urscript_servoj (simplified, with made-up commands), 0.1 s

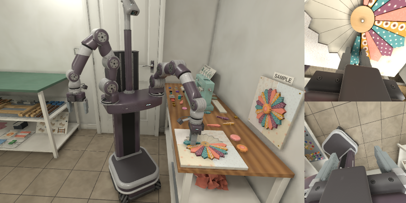R joints 81 -11 20 138 0 32 -48, 94 -394 127, 0 0 -100, -56 -83 0, 94. L joints -5 45 18 66 0 51 66, 560 141 39, -1 0 -100, 87 -50 -1, 24. Torso joints 611. Base. Camera 1099 -420 576, -81 44 -38, 47 88 3
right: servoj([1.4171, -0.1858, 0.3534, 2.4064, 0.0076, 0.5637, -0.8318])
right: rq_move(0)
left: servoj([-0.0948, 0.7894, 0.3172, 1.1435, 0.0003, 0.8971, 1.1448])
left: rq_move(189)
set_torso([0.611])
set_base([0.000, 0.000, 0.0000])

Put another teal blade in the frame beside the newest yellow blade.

left: servoj([-0.0869, 0.7976, 0.3159, 1.1363, 0.0000, 0.8958, 1.1365])
left: rq_move(205)
